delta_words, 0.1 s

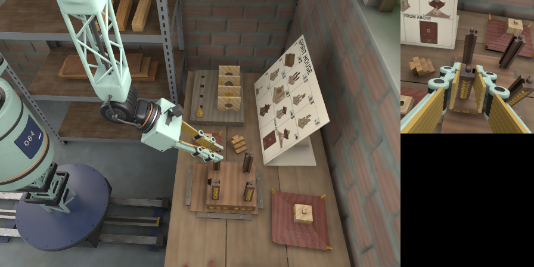R 31 787 499, 75 66 -4, -6 0 -100, 23. Camera 941, -2 81 59, 100 2 0

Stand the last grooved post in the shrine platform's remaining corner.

R down 10 tipaway 0 close 23
